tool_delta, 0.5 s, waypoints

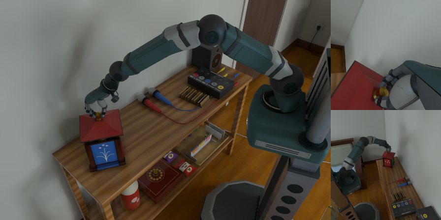R -284 789 831, 1 100 -1, -100 1 6, 18, tips 16 30 124, 23 62 125, 6 62 125. Camera 1052, -1 68 73, 100 1 0

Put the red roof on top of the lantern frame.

R507503499499500499485t502525491i498489496m500488495
